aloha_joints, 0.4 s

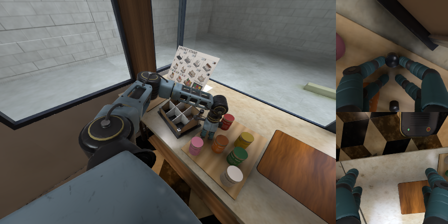R joints 9 122 16 117 -50 97 121, 343 -329 333, 0 0 -100, 0 100 0, 112, tips 19 -66 131, 19 66 131, -19 66 131, -19 -66 131. L joints 82 52 -97 99 -97 77 82, 477 234 26, 0 0 -100, 83 56 0, 20, tips 19 18 131, 19 -18 131, -19 -13 131, -19 14 130. Torso joints 619. Base. Head 55 45. Camera 99 66 561, 40 58 -71, 82 -57 0
[1.428, 0.913, -1.695, 1.734, -1.697, 1.352, 1.431, 0.18, 0.019, 0.018, 0.131, 0.019, -0.018, 0.131, -0.019, -0.013, 0.131, -0.019, 0.014, 0.130, 0.164, 2.128, 0.283, 2.033, -0.868, 1.688, 2.111, 1.00, 0.019, -0.066, 0.131, 0.019, 0.066, 0.131, -0.019, 0.066, 0.131, -0.019, -0.066, 0.131, 0.619, 0.000, 0.000, 0.000, 0.961, 0.786]

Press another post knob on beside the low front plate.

[1.450, 0.923, -1.682, 1.750, -1.680, 1.380, 1.432, 0.03, 0.019, 0.003, 0.126, 0.019, 0.004, 0.122, -0.019, 0.002, 0.123, -0.019, -0.002, 0.123, 0.165, 2.127, 0.283, 2.034, -0.869, 1.688, 2.111, 1.00, 0.019, -0.066, 0.131, 0.019, 0.066, 0.131, -0.019, 0.066, 0.131, -0.019, -0.066, 0.131, 0.619, 0.000, 0.000, 0.000, 0.960, 0.786]
